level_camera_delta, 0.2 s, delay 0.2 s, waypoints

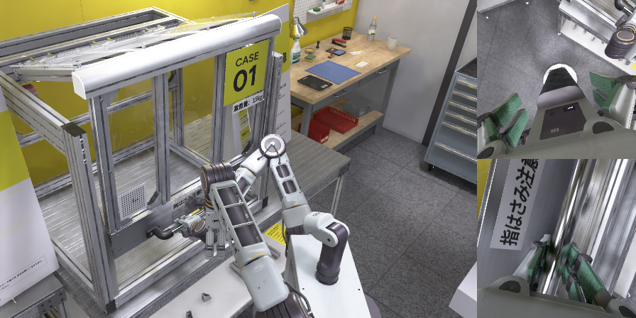R -158 1252 1327, -45 53 72, 40 84 -37, 29. L -19 931 919, 0 100 0, -2 0 100, 112. Camera 1555, 3 57 82, 100 -5 0

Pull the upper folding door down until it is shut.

R515600490501500500490 L501500500
